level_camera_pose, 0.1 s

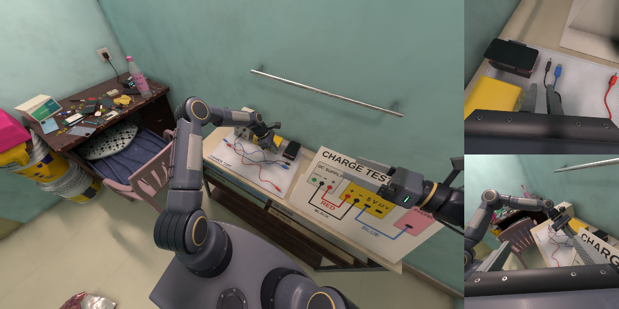R 341 361 233, -65 27 71, 76 30 58, 110. L 233 638 520, 62 76 -20, -34 2 -94, 16. Base. Camera 1435, 0 79 61, 100 0 0
R585590308435527571576530558110 L558660380562576480466502406016 B500500500

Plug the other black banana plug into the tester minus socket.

L565661376555577468450500414016
